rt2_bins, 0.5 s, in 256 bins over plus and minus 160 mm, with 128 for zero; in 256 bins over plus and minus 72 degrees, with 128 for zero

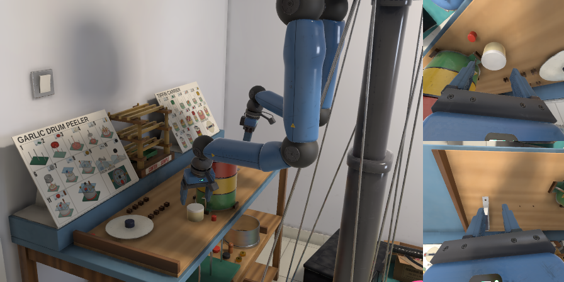R 405 -369 935, 17 4 -98, -20 98 0, 38. L 409 107 870, 25 -24 -94, 70 71 0, 78. Base. Camera -168 1253 1480, 40 -87 -30, -91 -42 3

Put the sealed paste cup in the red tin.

0 128 128 128 128 128 128 152 127 128 105 129 129 127 43 128 128 128
